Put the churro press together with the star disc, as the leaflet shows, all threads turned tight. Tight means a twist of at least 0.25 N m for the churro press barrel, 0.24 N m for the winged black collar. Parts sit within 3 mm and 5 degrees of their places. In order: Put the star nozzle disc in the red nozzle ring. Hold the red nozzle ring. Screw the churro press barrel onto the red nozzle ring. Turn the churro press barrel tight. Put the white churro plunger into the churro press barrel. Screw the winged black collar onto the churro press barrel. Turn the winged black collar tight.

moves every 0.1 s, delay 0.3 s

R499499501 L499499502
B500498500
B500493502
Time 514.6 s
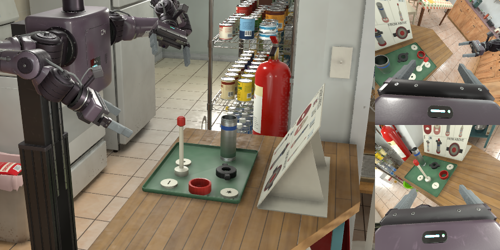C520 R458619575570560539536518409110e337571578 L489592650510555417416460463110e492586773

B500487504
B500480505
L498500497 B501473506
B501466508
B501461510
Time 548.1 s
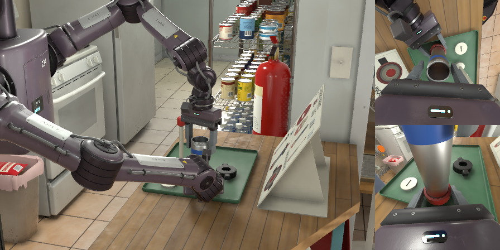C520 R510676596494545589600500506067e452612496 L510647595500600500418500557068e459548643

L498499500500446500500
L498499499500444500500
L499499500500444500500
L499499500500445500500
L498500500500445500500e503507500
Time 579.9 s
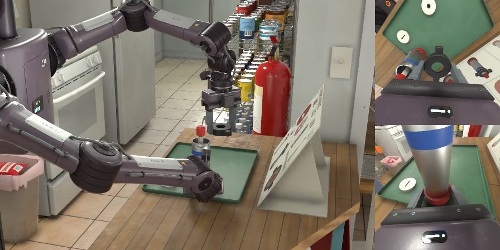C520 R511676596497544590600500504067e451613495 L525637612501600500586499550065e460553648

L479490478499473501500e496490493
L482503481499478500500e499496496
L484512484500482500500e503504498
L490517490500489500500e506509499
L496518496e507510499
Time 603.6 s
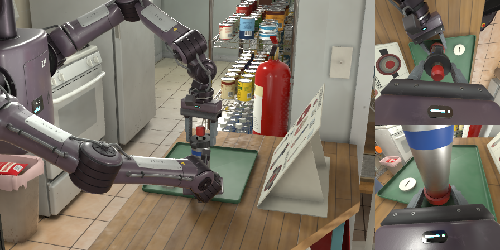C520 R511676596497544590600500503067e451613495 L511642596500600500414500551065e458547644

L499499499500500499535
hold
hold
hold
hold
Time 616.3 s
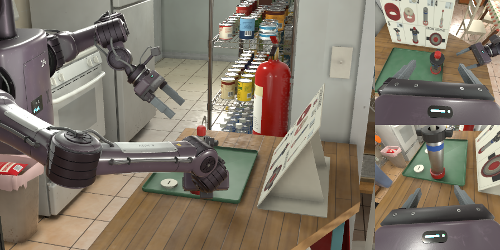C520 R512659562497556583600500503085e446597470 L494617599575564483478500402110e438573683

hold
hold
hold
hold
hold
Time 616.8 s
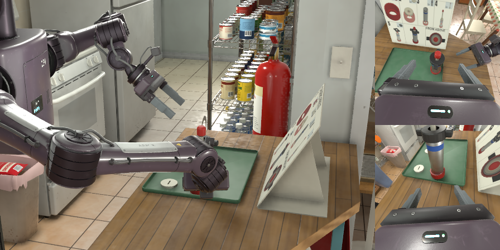C520 R512659562497556583600500503085e446597470 L494617599575564483478500402110e438573683

hold
hold
hold
hold
hold
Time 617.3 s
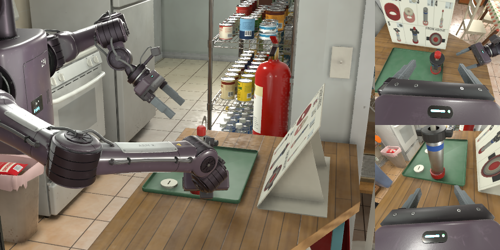C520 R512659562497556583600500503085e446597470 L494617599575564483478500402110e438573683

done
